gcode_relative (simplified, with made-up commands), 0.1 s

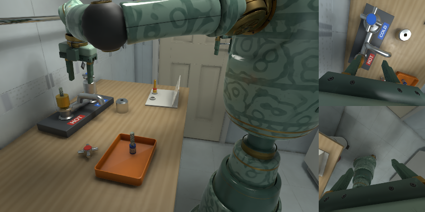R 414 -232 203, 0 0 -100, 0 -100 0, 110. L 437 532 172, 9 3 -100, -70 -71 -9, 60. Base. Camera -266 698 409, 72 -53 -45, -58 -81 3

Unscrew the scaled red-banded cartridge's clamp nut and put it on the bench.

T2 G91 G1 X0.6 Y18.4 Z1.4 A1.5 B0.1 C-2.3 S59.8
